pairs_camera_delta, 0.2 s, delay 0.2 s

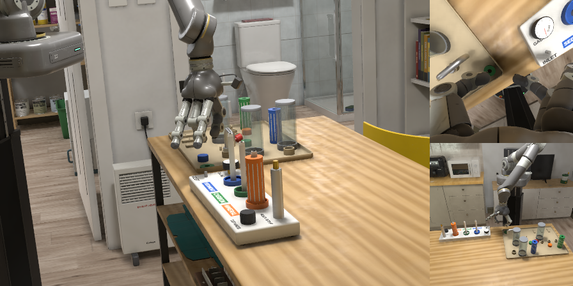R -15 -11 1817, 10 98 18, -42 21 -88, 44, tips 0 -34 159, 30 125 157, 0 33 160, -30 125 157. Base. Camera 534, -7 -97 -25

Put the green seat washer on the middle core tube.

position x=-10 y=+20 z=+48 rotation rx=-0.8 ry=-1.2 rz=-5.1 grip=+4 thumb thumb_x=+0 thumb_y=-2 thumb_z=-1 index index_x=+0 index_y=+0 index_z=+0 middle middle_x=+0 middle_y=+2 middle_z=+0 ring ring_x=+0 ring_y=+0 ring_z=+0 | base forward=+0 left=+0 turn_left=+0.0
